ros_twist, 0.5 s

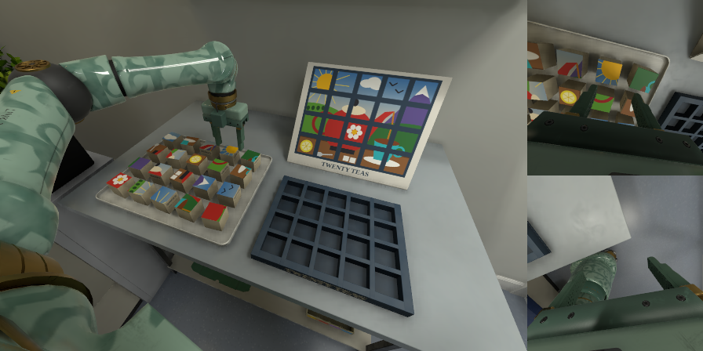R 350 -291 79, 0 0 -100, 0 -100 0, 110. L 565 372 96, -1 -1 -100, 16 -99 1, 62. Base. Head 30 45. Camera 193 41 450, 61 35 -71, 50 -87 0

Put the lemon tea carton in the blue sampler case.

right_twist: {linear: {x: 0.000, y: 0.000, z: 0.000}, angular: {x: 0.00, y: 0.00, z: 0.00}}
right_gripper: {position: 0.110}
left_twist: {linear: {x: 0.031, y: 0.042, z: -0.021}, angular: {x: 0.00, y: 0.00, z: 0.03}}
left_gripper: {position: 0.062}
cmd_vel: {linear: {x: 0.000, y: 0.000}, angular: {z: 0.000}}
head: {pan: 0.00, tilt: 0.00}
